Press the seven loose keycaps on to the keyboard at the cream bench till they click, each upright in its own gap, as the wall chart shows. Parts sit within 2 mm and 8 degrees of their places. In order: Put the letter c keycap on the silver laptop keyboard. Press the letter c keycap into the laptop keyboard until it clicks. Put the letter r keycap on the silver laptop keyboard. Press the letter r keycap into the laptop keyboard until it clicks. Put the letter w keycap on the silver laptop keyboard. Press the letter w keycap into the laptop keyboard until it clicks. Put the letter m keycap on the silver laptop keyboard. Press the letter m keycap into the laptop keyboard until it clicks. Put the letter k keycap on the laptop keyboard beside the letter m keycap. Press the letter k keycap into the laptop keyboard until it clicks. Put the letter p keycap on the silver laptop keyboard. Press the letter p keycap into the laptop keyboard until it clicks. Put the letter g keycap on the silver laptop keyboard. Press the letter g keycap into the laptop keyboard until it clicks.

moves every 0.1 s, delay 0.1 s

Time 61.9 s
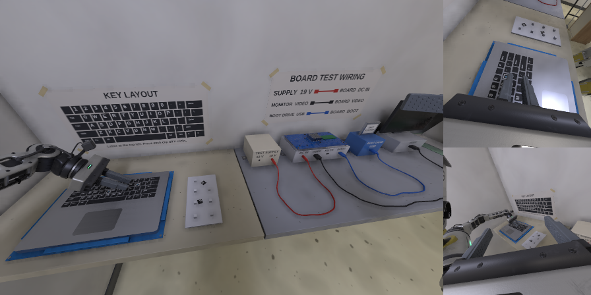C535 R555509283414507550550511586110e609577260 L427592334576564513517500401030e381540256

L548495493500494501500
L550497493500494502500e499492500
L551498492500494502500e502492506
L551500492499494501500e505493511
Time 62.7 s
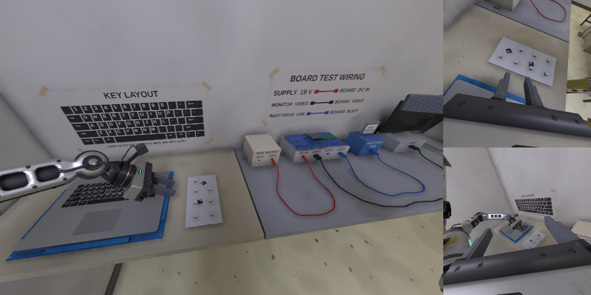C535 R555509283414507550550511586110e609577260 L469591327570567525533500406030e385534263

L540507494499495501500e520483528
L529509495
L519509497500498500500
L509506498
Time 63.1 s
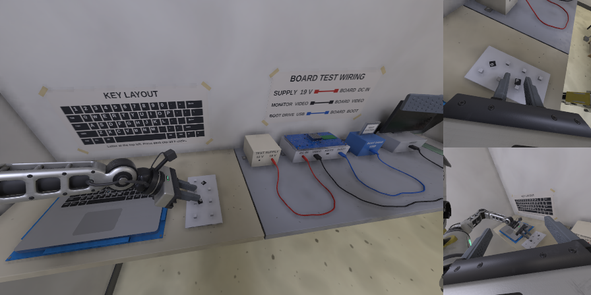C535 R555509283414507550550511586110e609577260 L484594325568568528538500408030e392529273

L503502499
hold
hold
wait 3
L500509501500499500500
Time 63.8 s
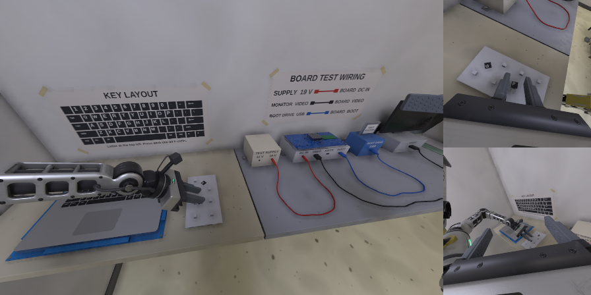C535 R555509283414507550550511586110e609577260 L486595324568568529539500408030e393529273

L501517501500498500500
L501516500
L500508500
hold
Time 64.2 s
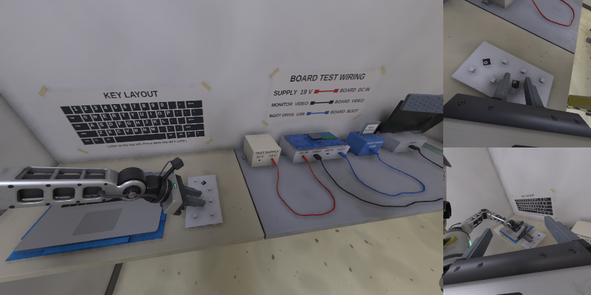C535 R555509283414507550550511586110e609577260 L486600324567568530540500409030e394531274

L500501500500500500483
hold
hold
hold
hold
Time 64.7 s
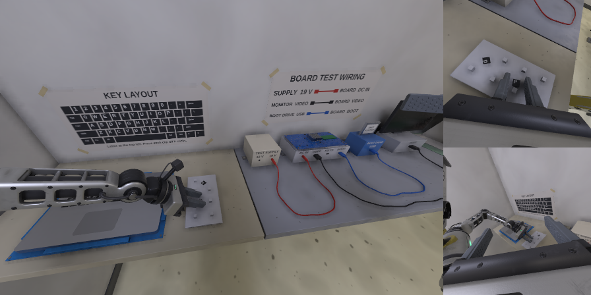C535 R555509283414507550550511586110e609577260 L486601324567568530541500409015e394531274

hold
L500499500
L500491500500500500497
L499483500
L493482502500496500500
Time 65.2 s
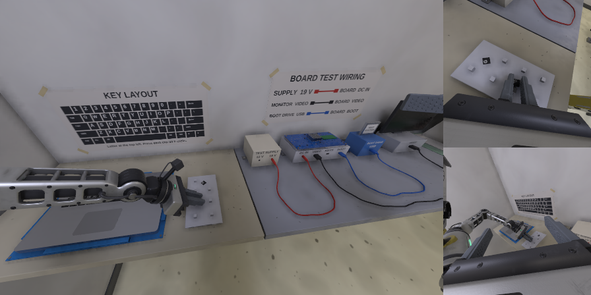C535 R555509283414507550550511586110e609577260 L486598324567568530541500409015e393530274

L486486504500491500500
L477489507499486500500e489491487
L468491510499481500500
L461493512500476501500
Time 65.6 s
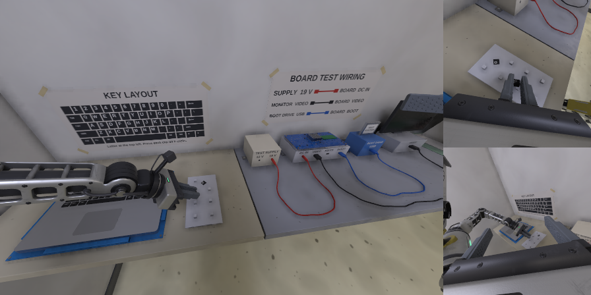C535 R555509283414507550550511586110e609577260 L479592327562568539554500416015e388527268

L457495513500473500500
L455496514500472500500
L454498514500472500500e489512480
L454499514500472500500e493509485
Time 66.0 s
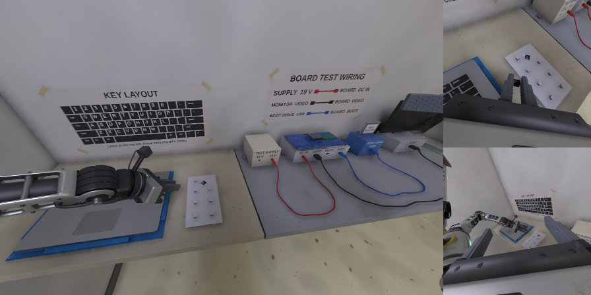C535 R555509283414507550550511586110e609577260 L461590332542568560582500443015e381533257

L454500513500472500500e495505489
L455502513500472500500
L456504512500472500500
L458505512500474500500
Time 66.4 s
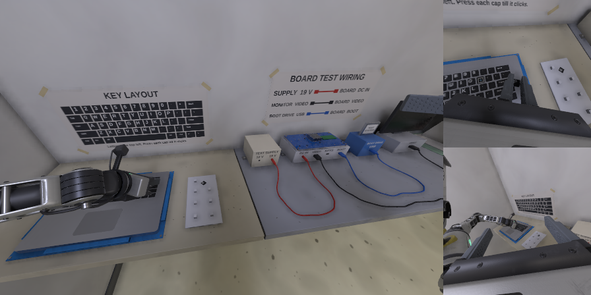C535 R555509283414507550550511586110e609577260 L441591338515568571598500480015e380536254

L463507510500477500500
L472510508500483501500
L482511505500488501500
L490507502
